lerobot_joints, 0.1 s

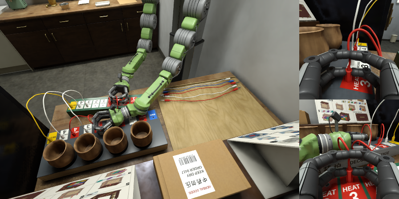R joints -31 22 0 69 86 -13 10, 662 215 961, 73 68 -1, 68 -73 1, 0, tips 18 -4 128, 18 4 129, -18 11 127, -18 -11 127. L joints 16 32 6 48 101 -33 4, 826 286 961, 98 -21 -6, -22 -98 -1, 0, tips 18 5 129, 18 -5 130, -18 -11 128, -18 10 128. Torso joints 708. Base. Camera 812 746 1544, -38 -54 -75, -79 61 -4
{"right_j1.pos": -31.4, "right_j2.pos": 21.9, "right_j3.pos": -0.2, "right_j4.pos": 69.5, "right_j5.pos": 86.1, "right_j6.pos": -13.4, "right_j7.pos": 10.1, "right_grip.pos": 0, "right_thumb_x.pos": 17.9, "right_thumb_y.pos": -4.4, "right_thumb_z.pos": 128.4, "right_index_x.pos": 18.4, "right_index_y.pos": 4.5, "right_index_z.pos": 129.3, "right_middle_x.pos": -18.4, "right_middle_y.pos": 10.9, "right_middle_z.pos": 127.4, "right_ring_x.pos": -18.4, "right_ring_y.pos": -10.5, "right_ring_z.pos": 126.9, "left_j1.pos": 15.8, "left_j2.pos": 31.5, "left_j3.pos": 5.6, "left_j4.pos": 48.0, "left_j5.pos": 100.8, "left_j6.pos": -32.7, "left_j7.pos": 3.5, "left_grip.pos": 0, "left_thumb_x.pos": 17.8, "left_thumb_y.pos": 5.1, "left_thumb_z.pos": 129.0, "left_index_x.pos": 18.4, "left_index_y.pos": -4.7, "left_index_z.pos": 129.8, "left_middle_x.pos": -18.4, "left_middle_y.pos": -11.0, "left_middle_z.pos": 128.0, "left_ring_x.pos": -18.4, "left_ring_y.pos": 10.5, "left_ring_z.pos": 127.7, "t1.pos": 707.6, "forward.pos": 0.0, "left.pos": 0.0, "turn_left.pos": 0.0}

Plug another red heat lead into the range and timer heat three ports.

{"right_j1.pos": -31.5, "right_j2.pos": 22.6, "right_j3.pos": -1.4, "right_j4.pos": 69.7, "right_j5.pos": 88.5, "right_j6.pos": -13.3, "right_j7.pos": 7.7, "right_grip.pos": 0, "right_thumb_x.pos": 18.7, "right_thumb_y.pos": 17.2, "right_thumb_z.pos": 109.3, "right_index_x.pos": 18.4, "right_index_y.pos": -27.7, "right_index_z.pos": 97.0, "right_middle_x.pos": -18.4, "right_middle_y.pos": -21.1, "right_middle_z.pos": 101.4, "right_ring_x.pos": -18.4, "right_ring_y.pos": 21.5, "right_ring_z.pos": 101.3, "left_j1.pos": 15.8, "left_j2.pos": 31.7, "left_j3.pos": 5.6, "left_j4.pos": 47.9, "left_j5.pos": 100.9, "left_j6.pos": -32.7, "left_j7.pos": 3.5, "left_grip.pos": 0, "left_thumb_x.pos": 18.8, "left_thumb_y.pos": -7.9, "left_thumb_z.pos": 123.0, "left_index_x.pos": 18.4, "left_index_y.pos": 19.3, "left_index_z.pos": 114.8, "left_middle_x.pos": -18.4, "left_middle_y.pos": 13.0, "left_middle_z.pos": 117.0, "left_ring_x.pos": -18.4, "left_ring_y.pos": -12.5, "left_ring_z.pos": 117.7, "t1.pos": 707.9, "forward.pos": -0.1, "left.pos": 0.0, "turn_left.pos": 0.0}
